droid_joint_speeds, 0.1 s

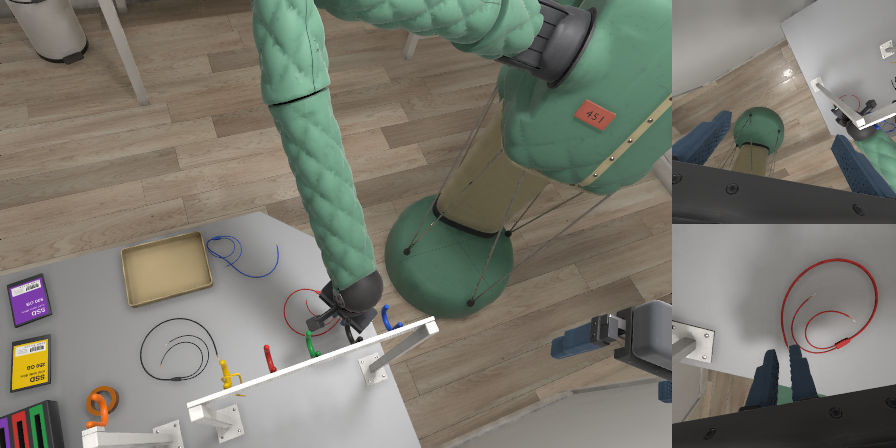R joints -54 134 21 117 97 -44 74, 654 -371 59, 0 0 -100, -35 -94 0, 14. L joints 135 13 -115 88 -46 82 -118, 734 -99 543, 0 0 -100, 0 -100 0, 110. Torso joints 662. Camera 919 -408 977, -46 -5 -89, -35 93 13

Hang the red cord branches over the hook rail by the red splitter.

[-0.09, 0.02, 0.00, -0.04, -0.05, 0.06, 0.03, 0.88, 0.00, 0.00, 0.00, 0.00, 0.00, 0.00, 0.00, 0.00, 0.000]
